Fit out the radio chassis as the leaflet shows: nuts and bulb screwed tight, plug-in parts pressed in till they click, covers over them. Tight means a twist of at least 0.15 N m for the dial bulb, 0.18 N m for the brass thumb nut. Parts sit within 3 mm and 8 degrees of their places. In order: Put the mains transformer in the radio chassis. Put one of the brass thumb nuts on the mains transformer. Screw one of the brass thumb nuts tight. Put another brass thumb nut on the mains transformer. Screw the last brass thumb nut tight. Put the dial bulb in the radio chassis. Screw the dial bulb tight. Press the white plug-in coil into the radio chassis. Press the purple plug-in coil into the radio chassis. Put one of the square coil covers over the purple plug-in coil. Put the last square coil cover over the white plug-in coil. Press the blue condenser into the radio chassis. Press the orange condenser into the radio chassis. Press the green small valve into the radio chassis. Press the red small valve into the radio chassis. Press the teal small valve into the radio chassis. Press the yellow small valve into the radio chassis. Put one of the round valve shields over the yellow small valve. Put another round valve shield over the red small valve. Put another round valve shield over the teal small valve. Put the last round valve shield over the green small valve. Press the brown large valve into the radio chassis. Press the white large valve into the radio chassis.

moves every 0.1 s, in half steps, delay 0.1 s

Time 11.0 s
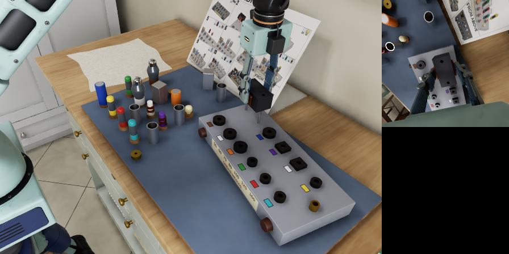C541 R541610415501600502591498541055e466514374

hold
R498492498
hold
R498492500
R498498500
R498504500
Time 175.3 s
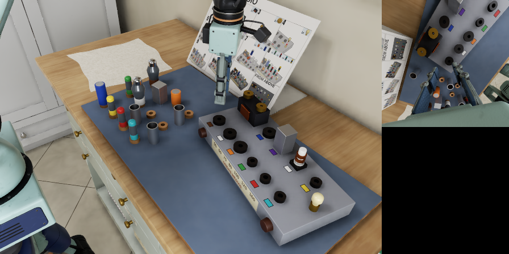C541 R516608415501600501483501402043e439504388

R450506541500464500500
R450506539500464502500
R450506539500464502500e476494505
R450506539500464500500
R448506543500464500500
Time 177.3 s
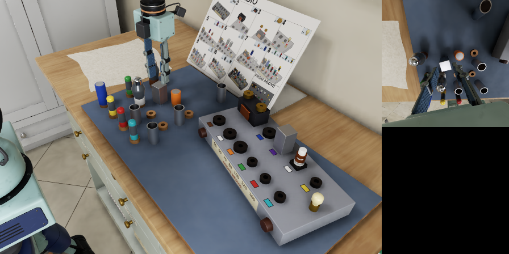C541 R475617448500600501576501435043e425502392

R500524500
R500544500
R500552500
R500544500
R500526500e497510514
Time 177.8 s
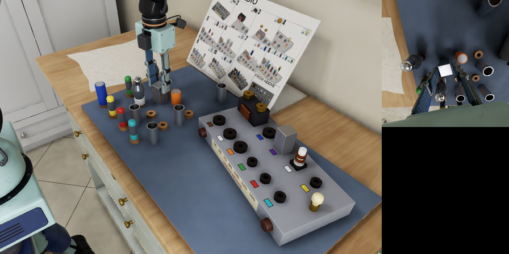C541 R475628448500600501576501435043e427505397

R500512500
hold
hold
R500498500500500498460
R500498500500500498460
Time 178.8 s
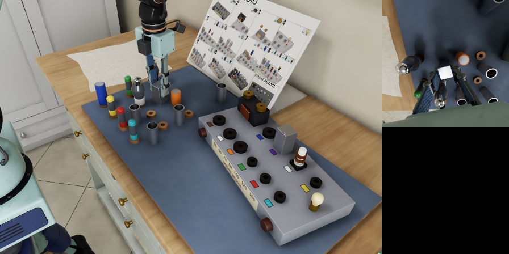C541 R475629449501600501576500435033e426506398

hold
R500482500
R502460498
R506436494500498500500
R515420489500494500500
R523420479500490502500
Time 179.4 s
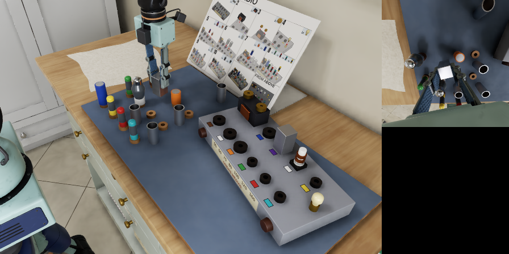C541 R477614447501600501578500437033e424501392

R532430470500488502500
R542442462498486500500
R548456456498482500500
R559468449500478500500
R569476440500474500500
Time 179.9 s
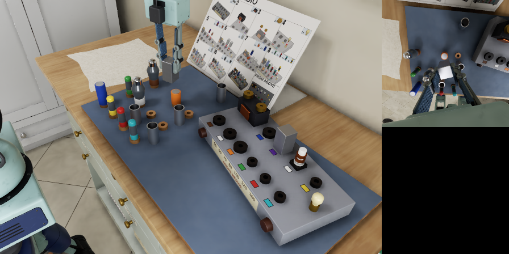C541 R488602436500600501586500449033e428496382

R576482432500472500500
R578488430500472500500
R580490428500470500500
R580492430498470500500
R580492430498470498500e537510490
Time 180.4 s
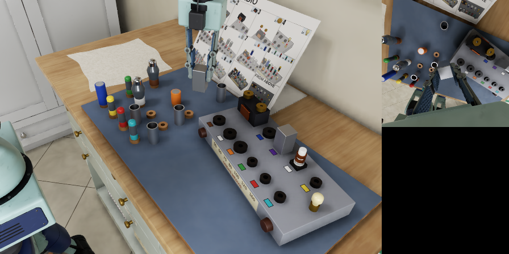C541 R510598417500600501597501475033e438497377

R582492426500470498500e539512490
R580490428500470498500
R580490428500470498500
R580492428500470500500
R580492428500470500500
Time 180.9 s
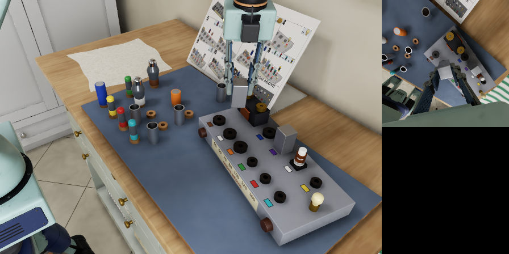C541 R534595395500600501600500507033e451502372

R580492430500470498500
R580490428500470498500
R580492430500470498500
R578496432500472498500
R563508443500476498500
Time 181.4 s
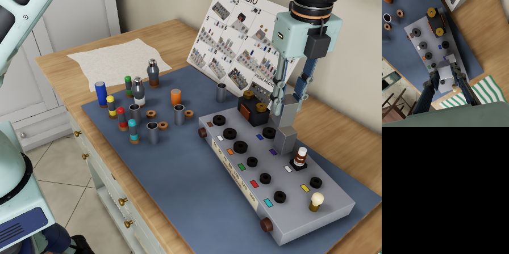C541 R555593375500600501594500534033e467512364

R548518454500482498500
R529526476500488498500
R513526489
R504516498
R500506500
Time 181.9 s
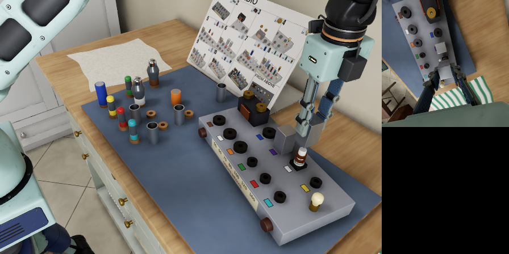C541 R561599371501600501591499541033e474518361

hold
hold
R500512500
R500526500
R500544500
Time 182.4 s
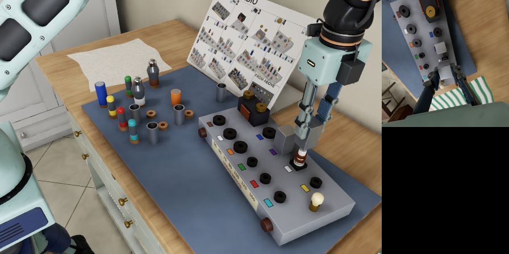C541 R561602371501600501591499541033e474518361

R500552500
R500548500
R500538500e505510510
R500524500
R500512500498500500500
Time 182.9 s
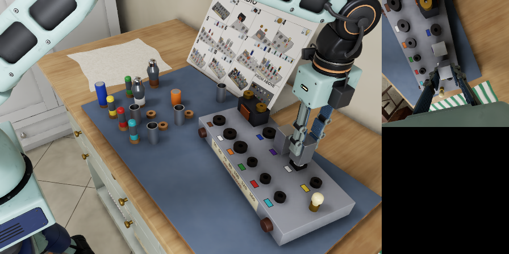C541 R561613370501600501591499541033e476521363

hold
hold
hold
R500502500502500498500
R500504500
R500504500
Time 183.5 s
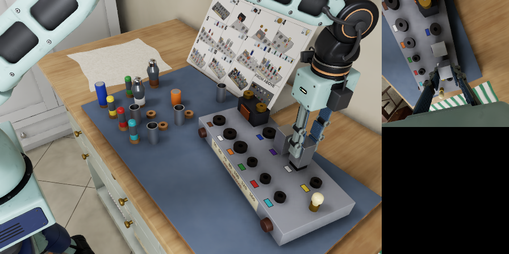C541 R561614370501600501591498541033e475521363

R500504500
R500506500
R500508500
R500512500
R500514500498500502500
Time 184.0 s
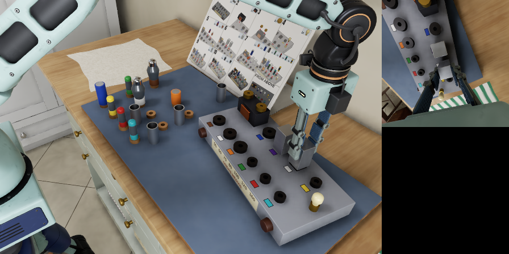C541 R561616370501600501591498541033e476521363

R500510500
R500504500
hold
hold
R500502500500500500517
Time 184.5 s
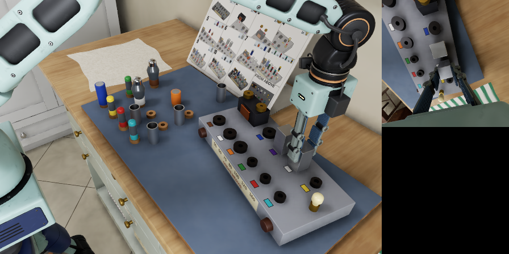C541 R561617370501600500591499541033e477522363

hold
hold
hold
hold
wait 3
R500482500
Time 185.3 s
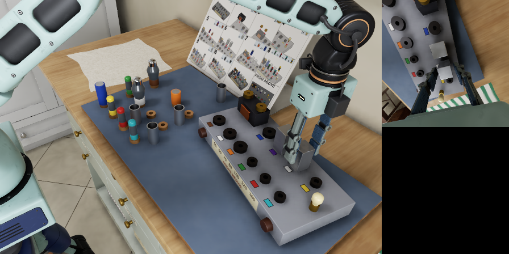C541 R561617370501600500591499541050e477522363

R498460502
R490440505
R475434513
R448454527
R426482540
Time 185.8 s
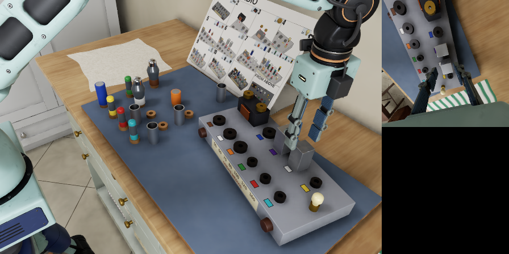C541 R557604373501600500591498541050e469514364

R411496551
R405502553
R405504551
R407504549
R407504551
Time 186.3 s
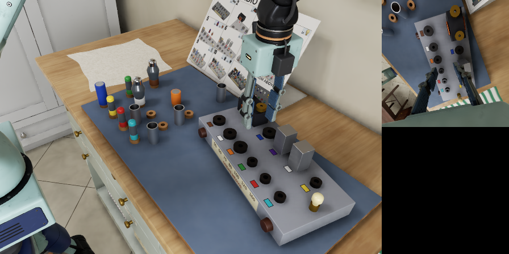C541 R532604386502600500591498541050e451500367

R405504551
R405504553e442474507
R405504551
R405504551
R405504551
